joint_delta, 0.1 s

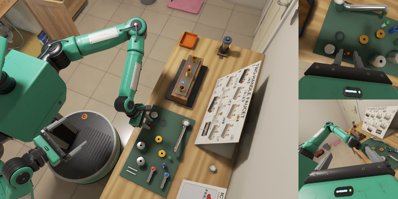R joints 61 39 -24 142 -92 70 33, 389 -54 1180, 27 90 -35, 91 -36 -23, 110. L joints 92 44 -107 122 -128 76 93, 565 180 857, 49 6 -87, 12 -99 0, 34. Torso joints 565. Base. Camera 798 -145 1937, -24 38 -90, 91 40 -7

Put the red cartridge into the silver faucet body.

R500500500500500500500500 L500500501500501500499469 B500500500
